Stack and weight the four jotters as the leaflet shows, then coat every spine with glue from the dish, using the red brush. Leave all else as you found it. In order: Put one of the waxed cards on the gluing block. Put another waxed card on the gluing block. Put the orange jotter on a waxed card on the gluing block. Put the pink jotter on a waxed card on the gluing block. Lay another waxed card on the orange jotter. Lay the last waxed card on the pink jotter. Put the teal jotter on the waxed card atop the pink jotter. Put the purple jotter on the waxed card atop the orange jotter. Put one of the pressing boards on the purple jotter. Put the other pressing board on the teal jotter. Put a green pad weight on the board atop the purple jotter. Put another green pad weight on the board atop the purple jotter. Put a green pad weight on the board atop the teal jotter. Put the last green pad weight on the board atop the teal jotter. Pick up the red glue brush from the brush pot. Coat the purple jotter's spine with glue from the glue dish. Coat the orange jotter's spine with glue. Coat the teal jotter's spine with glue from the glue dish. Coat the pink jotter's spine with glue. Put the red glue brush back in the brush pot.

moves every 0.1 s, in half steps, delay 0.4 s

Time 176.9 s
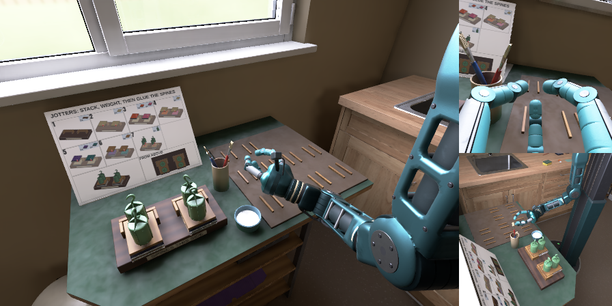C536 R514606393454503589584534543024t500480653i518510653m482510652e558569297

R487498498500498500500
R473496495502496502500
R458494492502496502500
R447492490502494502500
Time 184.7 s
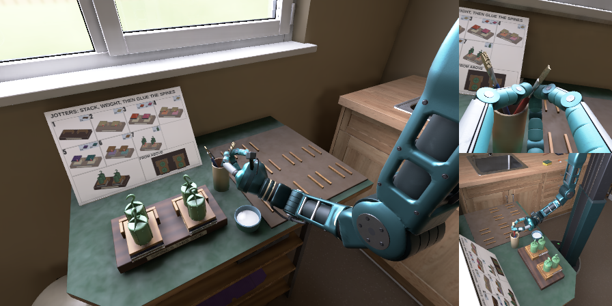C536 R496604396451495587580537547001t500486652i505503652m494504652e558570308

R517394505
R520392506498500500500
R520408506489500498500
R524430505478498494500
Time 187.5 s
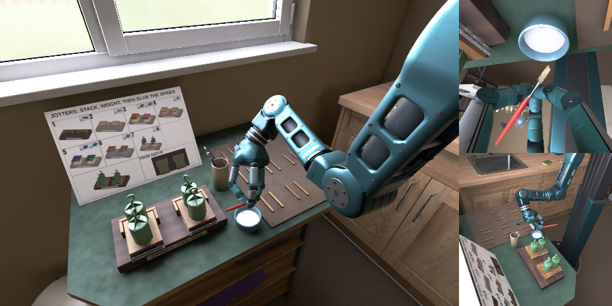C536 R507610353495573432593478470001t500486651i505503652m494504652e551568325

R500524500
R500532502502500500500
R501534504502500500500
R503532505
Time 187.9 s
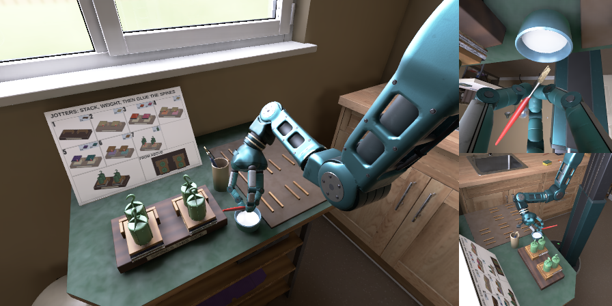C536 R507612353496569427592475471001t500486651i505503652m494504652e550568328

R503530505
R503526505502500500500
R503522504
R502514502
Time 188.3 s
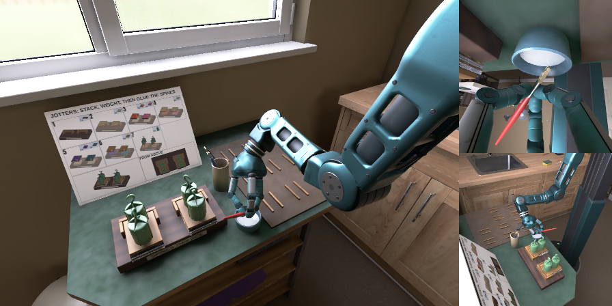C536 R507619353496570428593476471001t500486651i505503652m494504652e550568328

hold
hold
hold
hold
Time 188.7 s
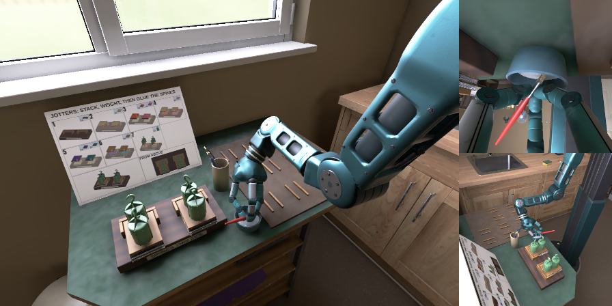C536 R508624354496570429592476471001t500486651i505503652m494504652e550567329

hold
hold
R498484498
R497466495500498500500
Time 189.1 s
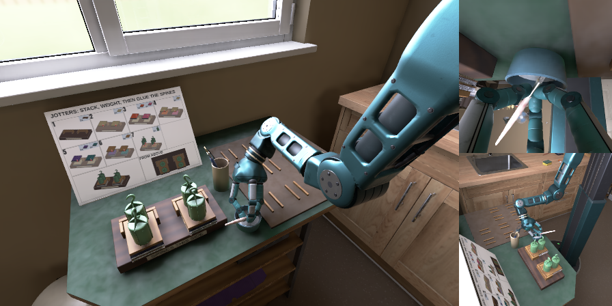C536 R508624354496570429592476471001t500486651i505503652m494504652e550567329

R494446489502496502500
R489436484507492505500
R474438473515484513500
R459452459522474520500
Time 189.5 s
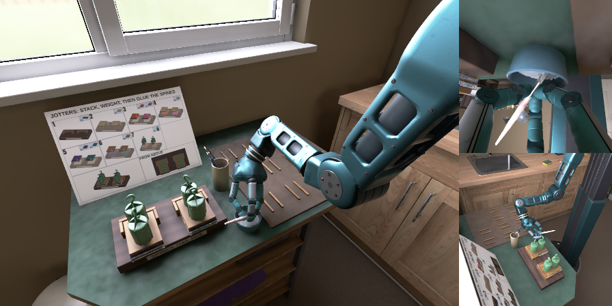C536 R508622354496570429592476471001t500486651i505503652m494504652e550567329

R447466451527468523500
R443478448529468525500
R440488447529468525500
R438494447529468525500
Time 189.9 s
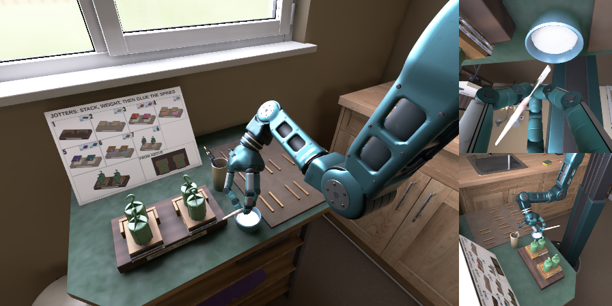C536 R504610350497576435596484477001t500486651i505503652m494504652e550568325

R437502449529466525500
R435508452530466527500
R434516454530468527500
R432522455529468525500
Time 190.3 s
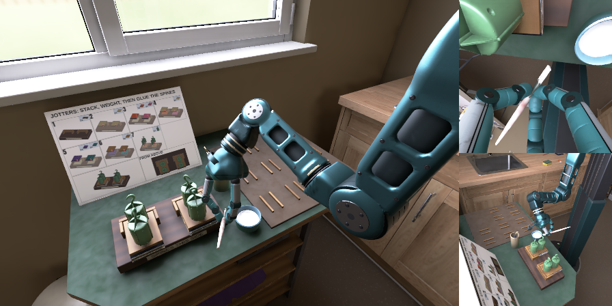C536 R492607339497588452600503499001t500486651i505503652m494504652e551570317

R432528455529468525500
R430532457529466525500
R428534457531466524500
R426536458531466524500
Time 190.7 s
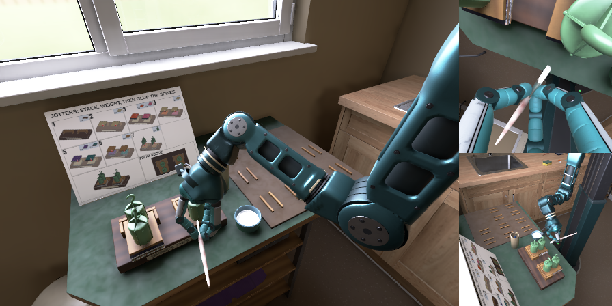C536 R478609330490595471595518526001t500486651i505503652m494504652e553570313

R427536460531468522500
R431536463529468521500
R445530470524474518500
R462520481517482513500
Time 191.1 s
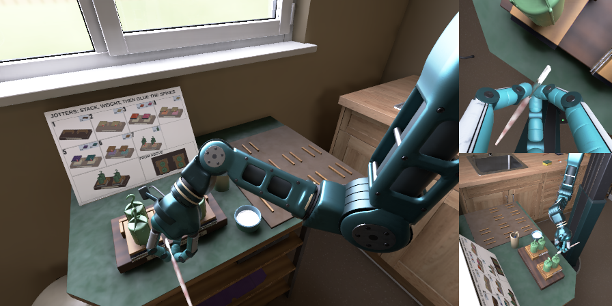C536 R463615321479597489582524552001t500486651i505503652m494504652e551570312

R480510492
hold
hold
hold
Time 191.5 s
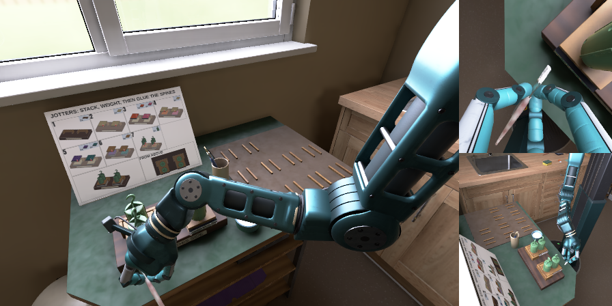C536 R450622314468595502566521572001t500486651i505503652m494504652e546569312

hold
R500504500
R500512500e502510500
R500516500e502518500
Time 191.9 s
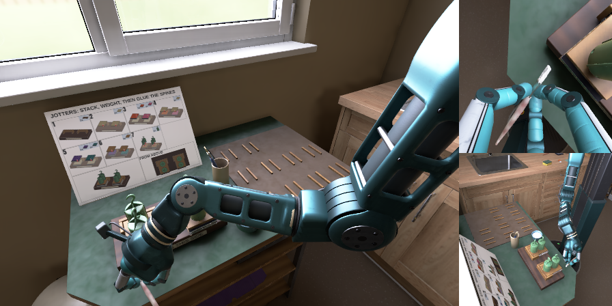C536 R449622313466594503564521574001t500486651i505503652m494504652e544569312

R502512500e502516500
hold
R500500500
hold
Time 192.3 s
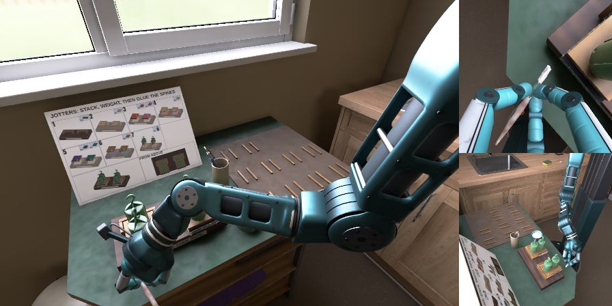C536 R449624313466594503564521573001t500486651i505503652m494504652e544570312

hold
R491502516
R486504529500500502500
R487502527
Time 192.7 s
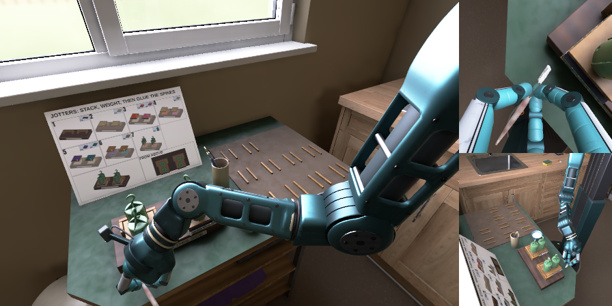C536 R449625313466594503564521573001t500486651i505503652m494504652e545572312

R495500517
R513500514
R528500519
R537500521t500517491
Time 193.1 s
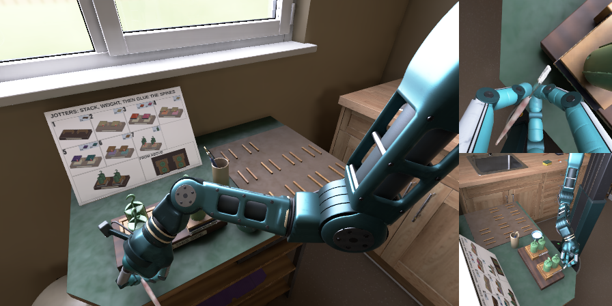C536 R447626317465594503564522574001t500486651i505503652m494504652e543571312

R537498521
R536500519
R535502520
R535502520
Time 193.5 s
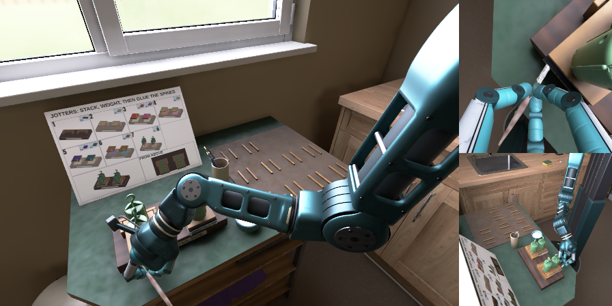C536 R450625320465594503564522574001t500486651i504502652m494504652e544572313

R536500519
R535500522
R527500513
R489500478
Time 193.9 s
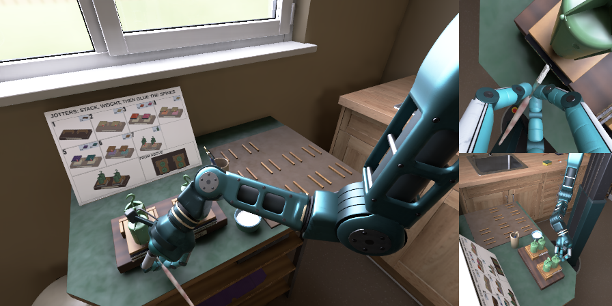C536 R458626324465594503564522574001t500486651i504502652m494504652e550572312

R448500443
R415502444
R409502465
R436500488500500500500
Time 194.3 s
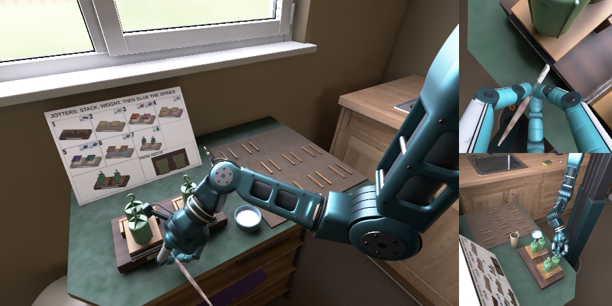C536 R464625327465594503564522574001t500486651i504502652m494504652e555573310

R478500502
R513500514
R532498518
R537498521
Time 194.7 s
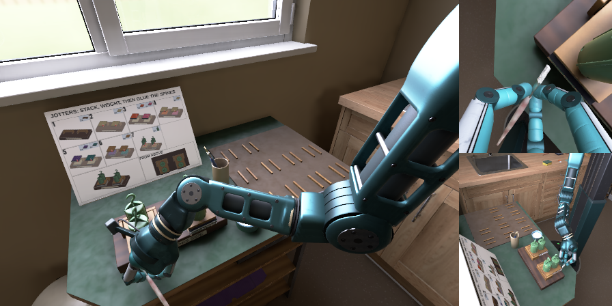C536 R448626318465594503564521574001t500486651i504502652m494504652e545572312

R536500519
R535502520
R535502522
R535500522
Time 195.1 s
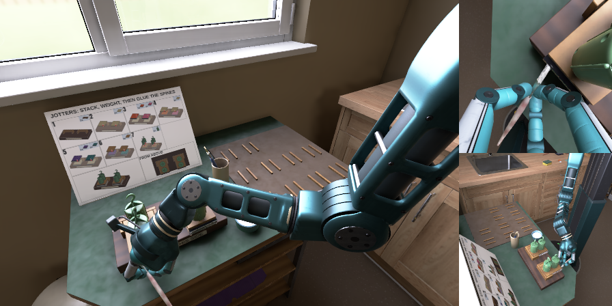C536 R450626320465594503564521574001t500486651i504502652m494504652e544572313

R537500521
R535500520
R527500513
R489500478
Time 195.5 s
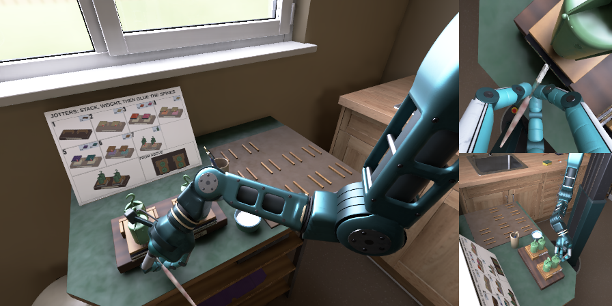C536 R458626324465594503564522574001t500486651i504502652m494504652e550572312

R448500443
R415500442
R409498465
R439498490
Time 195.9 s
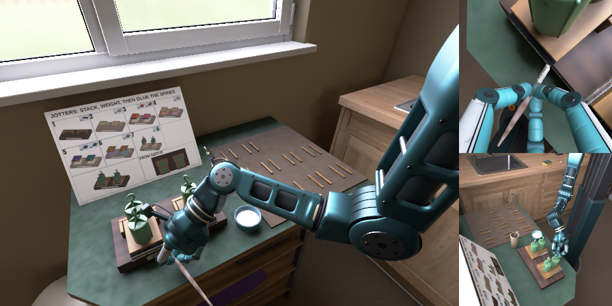C536 R464626327465594503564522574001t500486651i504502652m494504652e555573310

R478498504
R513498514
R530498518
R536500519
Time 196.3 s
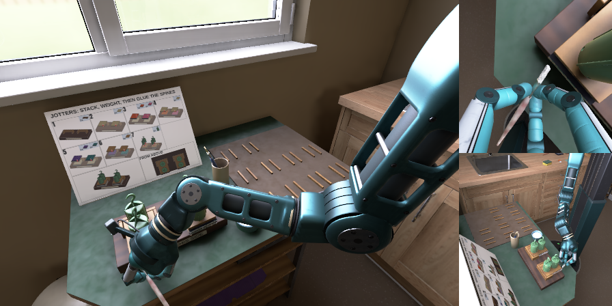C536 R448626318466594503564521574001t500486651i504502652m494504652e545572312

R536500519
R536502519
R535500522
R535500520
